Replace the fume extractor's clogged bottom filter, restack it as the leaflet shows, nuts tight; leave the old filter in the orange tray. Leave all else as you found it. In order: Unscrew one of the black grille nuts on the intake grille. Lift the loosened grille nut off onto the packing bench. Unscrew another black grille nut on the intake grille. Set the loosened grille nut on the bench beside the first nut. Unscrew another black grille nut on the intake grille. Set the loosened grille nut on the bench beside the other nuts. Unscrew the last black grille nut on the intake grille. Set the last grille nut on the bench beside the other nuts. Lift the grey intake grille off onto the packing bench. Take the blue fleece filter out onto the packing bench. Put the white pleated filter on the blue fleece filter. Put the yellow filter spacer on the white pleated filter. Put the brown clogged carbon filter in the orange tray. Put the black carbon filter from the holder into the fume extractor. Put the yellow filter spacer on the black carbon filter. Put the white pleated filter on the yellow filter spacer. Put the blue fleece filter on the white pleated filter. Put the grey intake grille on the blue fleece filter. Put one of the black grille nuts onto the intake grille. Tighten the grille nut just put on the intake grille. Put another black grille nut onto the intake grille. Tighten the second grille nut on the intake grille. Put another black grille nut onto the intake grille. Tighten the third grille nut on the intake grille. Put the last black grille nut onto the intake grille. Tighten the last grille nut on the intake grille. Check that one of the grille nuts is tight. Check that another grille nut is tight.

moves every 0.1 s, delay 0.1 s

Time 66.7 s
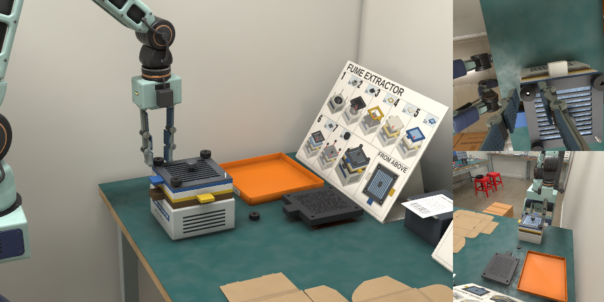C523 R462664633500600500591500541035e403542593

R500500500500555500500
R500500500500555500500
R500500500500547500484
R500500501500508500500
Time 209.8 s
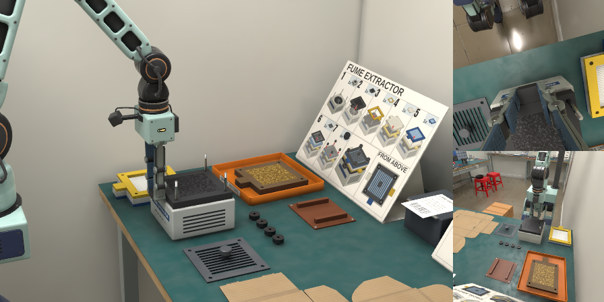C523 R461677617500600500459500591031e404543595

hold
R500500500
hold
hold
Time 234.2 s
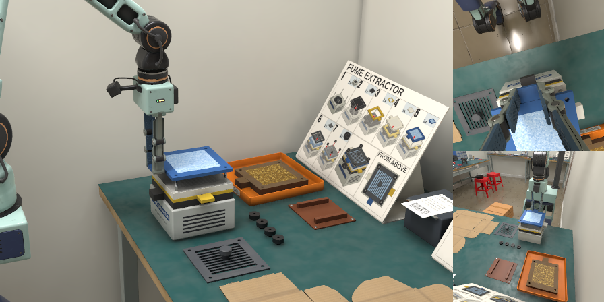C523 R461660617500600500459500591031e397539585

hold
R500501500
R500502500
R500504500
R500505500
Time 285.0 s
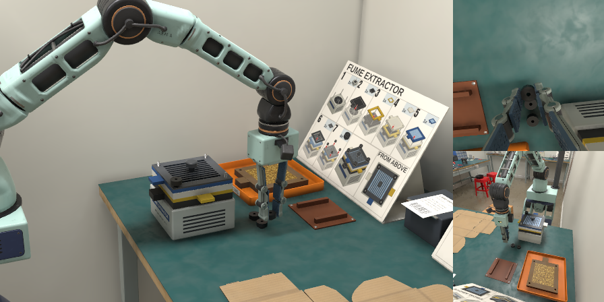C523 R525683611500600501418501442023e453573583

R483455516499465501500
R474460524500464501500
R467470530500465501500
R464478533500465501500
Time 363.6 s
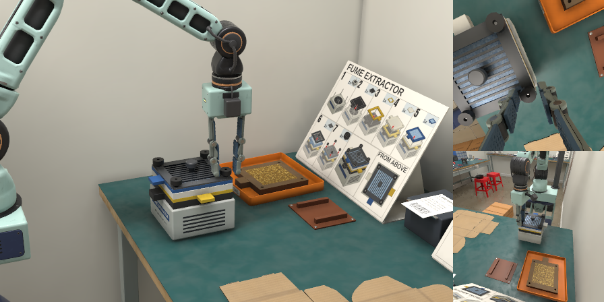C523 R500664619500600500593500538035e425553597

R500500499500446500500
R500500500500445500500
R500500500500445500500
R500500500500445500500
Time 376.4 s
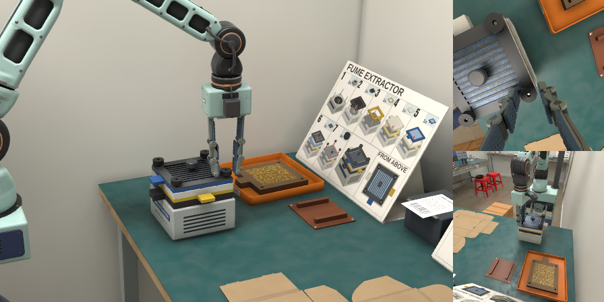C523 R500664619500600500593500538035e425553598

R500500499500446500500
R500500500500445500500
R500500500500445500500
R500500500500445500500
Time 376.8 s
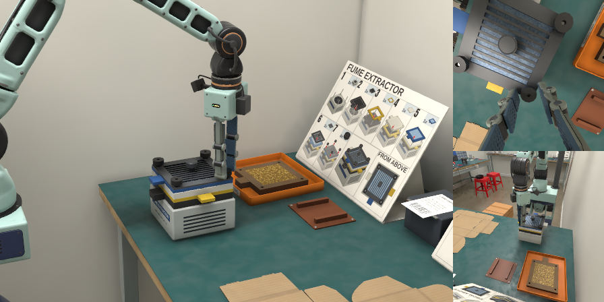C523 R500664619500600500535500594035e426552593

R500500500500444500500
R500500500500446500500
R500501500500445500500
R500501500500445500500
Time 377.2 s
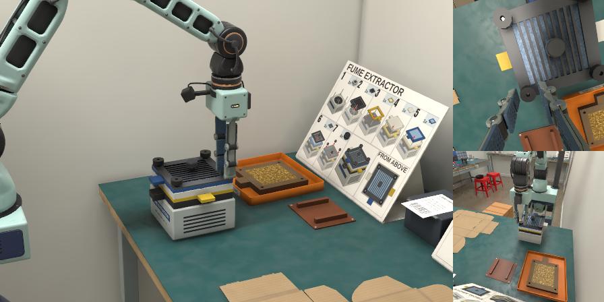C523 R500664619500600500453500588035e429552588

R500500500500446500500
R500500499500446500500
R500500499500445500500
R500500500500445500500
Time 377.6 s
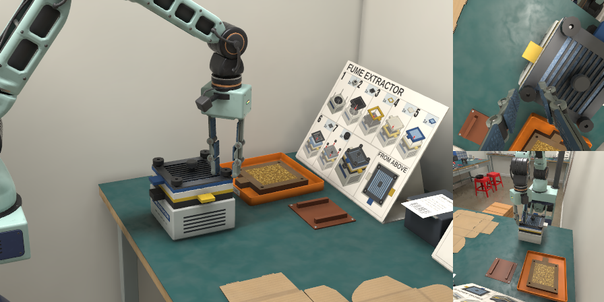C523 R500664618500600500403500524035e431552583

R500500500500445500500
R500501500500446500500
R500501500500446500500
R500500500500446500500
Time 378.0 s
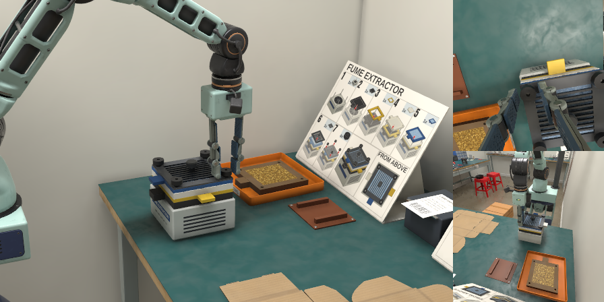C523 R500664619500600500417500444035e433553578

R500500499500445500500
R500500499500446500500
R500501500500446500500
R500500500500453500484
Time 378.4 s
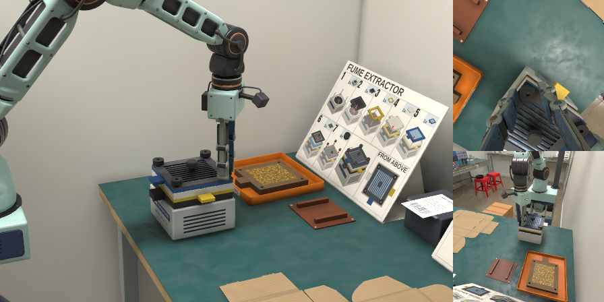C523 R500664618500600500487500401035e436554573

R500500500500492500500
R500500500500533500500
R500500500500552500500
R500500500500555500500
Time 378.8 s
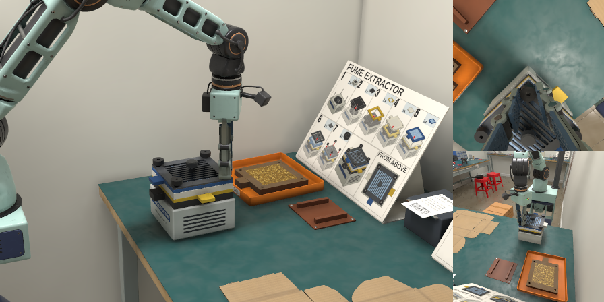C523 R500664619500600500481500402025e436555572

R500500499500555500494
R500500499500555500500
R500499499499555500500
R500499499499554500500
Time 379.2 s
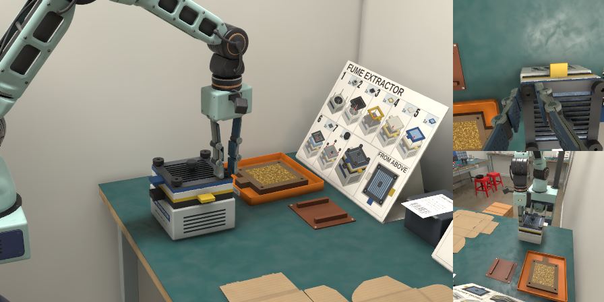C523 R500664619500600501414500449025e434553577

R500499499499555500500
R499499499500555500500
R499499499500555500500
R499499499500554500500
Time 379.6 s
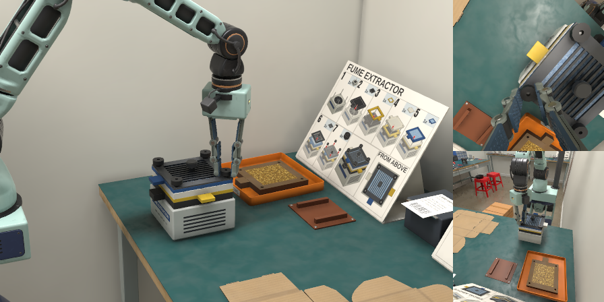C523 R500664619500600501405500531025e431552582

R499499499500554501500
R499499500500554501500
R499499500500555501500
R499499500500554500500
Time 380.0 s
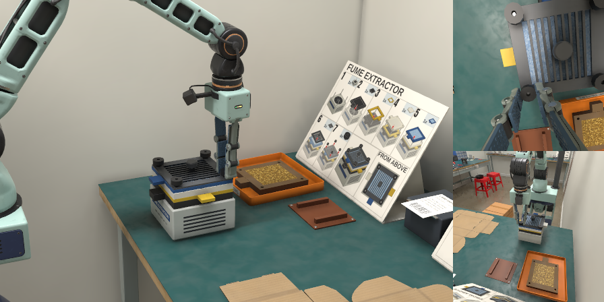C523 R500664619500600500458500591025e429552587

R499499500500555500500
R499499500500556501500
R499498501500555501500
R499498501500554500500
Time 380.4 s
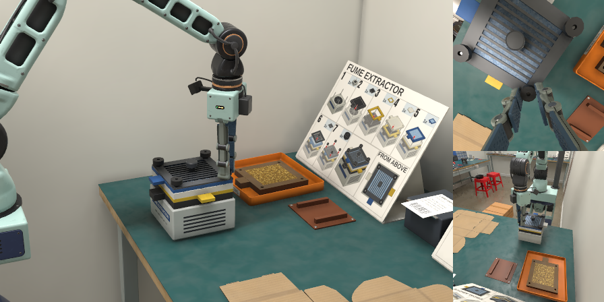C523 R500664618500600500540500592024e427552592

R499498501500555500500
R499498502500554500500
R499498502500554500500
R499498502500555500500
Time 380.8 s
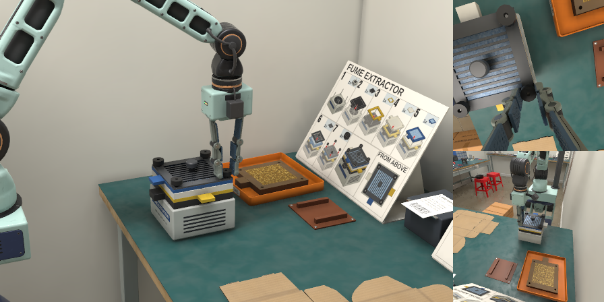C523 R500664618500600500595500532024e425553597

R499498502501555500500
R500498502501555500500
R500498502500555500500
R500498502500551500500
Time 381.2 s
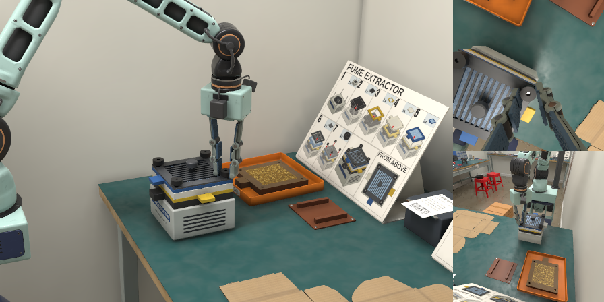C523 R500665618500600500587500450024e423554603

R500498502501531500500
R500498502501510500500
hold
hold
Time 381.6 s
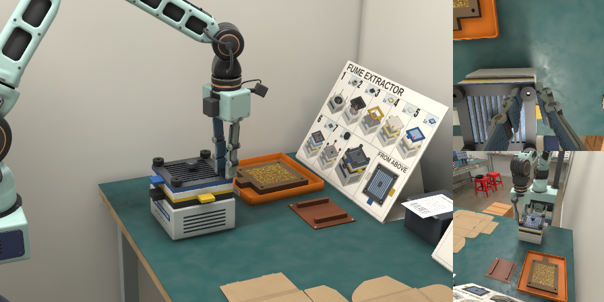C523 R500665618500600500562500421024e422555606

R500498502500476500510
R500498502500453500500
R500499501500445500500
R501500499500445500500
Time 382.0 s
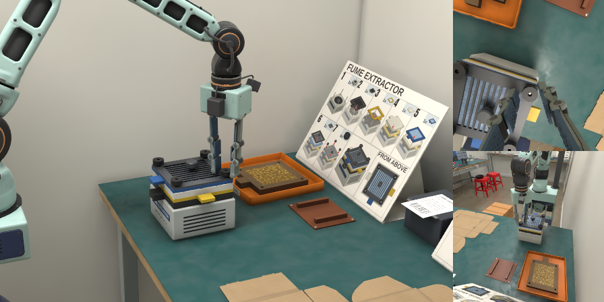C523 R500664619500600500590500455035e422554604

R500500499500444500500
R500500500500445500500
R500500500500445500500
R500501500500446500500
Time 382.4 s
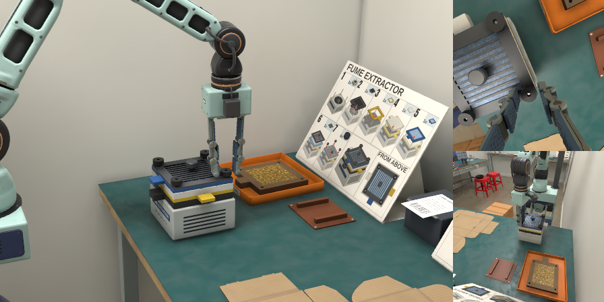C523 R500664619500600500592500538035e424553598

R500501499500446500500
R500500500500445500500
R500499500500445500500
R500500500500445500500
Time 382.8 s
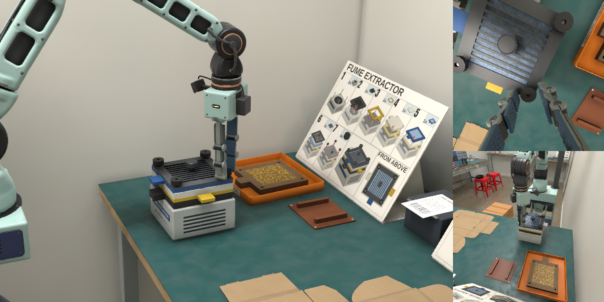C523 R500664619500600500534500594035e426552593

R500500499500445500500
R500500500500445500500
R500500500500445500500
R500501500500445500500
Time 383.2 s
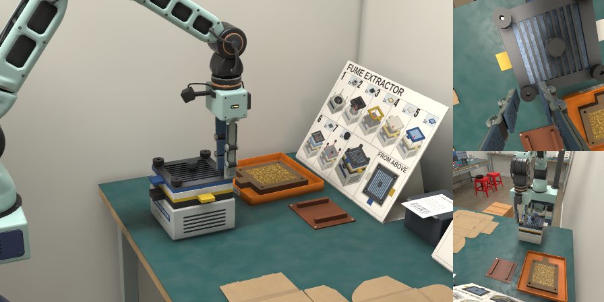C523 R500664619500600500453500588035e428552588

R500501500499444500500
R500500500499445500500
R500500500500446500500
R500500499500445500500
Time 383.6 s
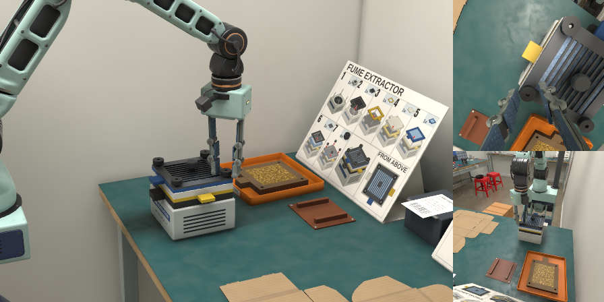C523 R500664619500600500403500524035e431552583

R500500499500445500500
R499500500500452501479
R500500500500492501500
R500500500500533500500
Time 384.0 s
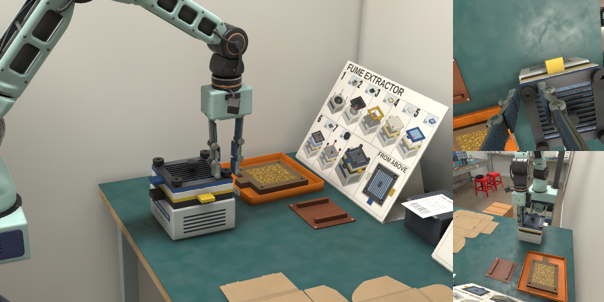C523 R500664618500600500410500456029e433553578

R499500500500552500500
R499500500500555500500
R499500500500556500500
R499500500500555500500
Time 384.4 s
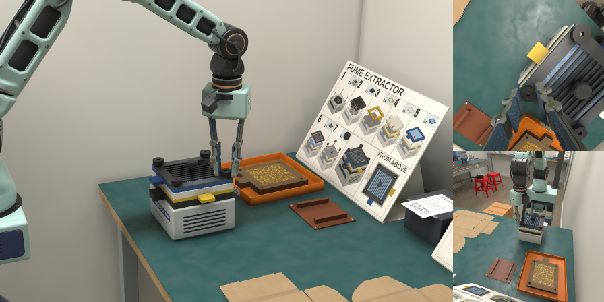C523 R500664619500600500404500529025e431552582

R499499500500556500500
R499499500500556500500
R499499500500555500500
R499499500500554500500
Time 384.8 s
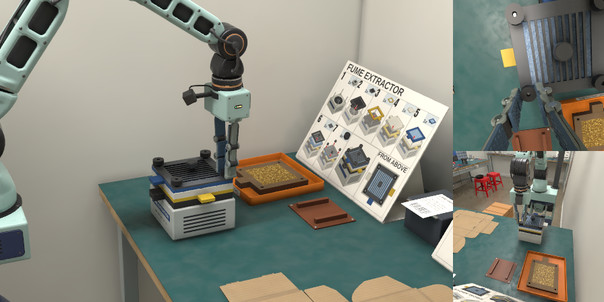C523 R500664618500600500458500591025e429552587

R499499501500555500500
R499499501500555500500
R499499501500555500500
R499499501500554500500
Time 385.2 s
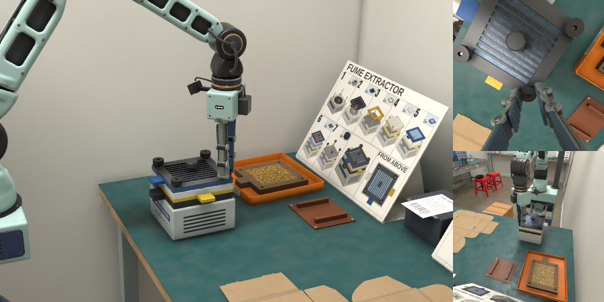C523 R500664618500600500540500591025e427552592

R499499501500554500500
R500499501501556501500
R500499501501556500500
R500499500500553500500
